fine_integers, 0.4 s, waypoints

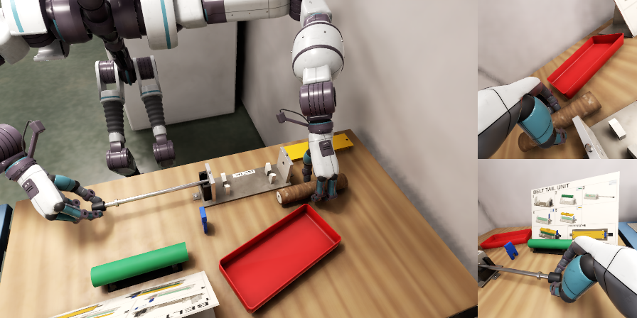R 704 -54 63, -4 64 -76, 100 6 0, 9, tips 22 37 153, 24 77 155, 9 55 80. L 755 529 34, 1 0 -100, -100 -5 -1, 44, tips 21 -24 153, 29 -88 155, 6 -89 155. Base. Camera 1180 176 717, -63 19 -75, 25 97 3
70446,-5380,6335,-17494,-18631,-6418,863,2156,3691,15260,2351,7683,15467,884,5506,7954,75527,52935,3382,-22765,21554,-87,4375,2074,-2439,15292,2923,-8849,15457,553,-8860,15462,0,0,0

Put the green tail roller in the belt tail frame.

70418,-5393,6406,-17485,-18639,-6423,0,2281,5487,14739,2684,5619,14763,882,5510,7948,75515,52707,9915,-22764,21557,-89,7333,2169,-930,15296,2926,-10549,15464,550,-10557,15470,0,-1,3
